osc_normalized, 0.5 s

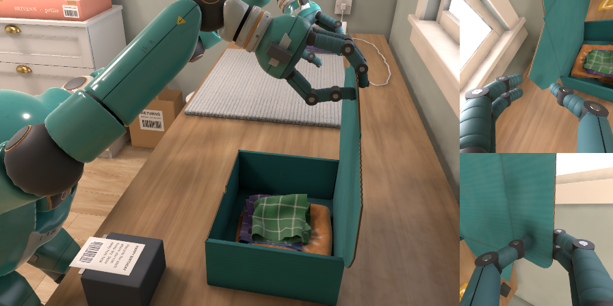R 771 -74 1163, 90 3 -43, 43 2 90, 9, tips 0 -14 144, 12 12 146, -12 12 145. L 734 292 1089, 63 -51 -59, -78 -44 -45, 39, tips 0 29 145, 12 -28 146, -12 -28 147. Base. Camera 726 -640 1382, -20 83 -53, 97 23 0

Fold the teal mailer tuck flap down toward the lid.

[-0.054, -0.003, -0.015, 0.003, -0.254, 0.002, 1.00, 0.000, 0.006, -0.002, 0.000, -0.008, -0.003, 0.000, -0.008, -0.003, 0.000, 0.000, 0.000, 0.000, 0.000, 0.000, 0.38, 0.000, 0.000, 0.000, 0.000, 0.000, 0.000, 0.000, 0.000, 0.000, 0.000, 0.000, 0.000]
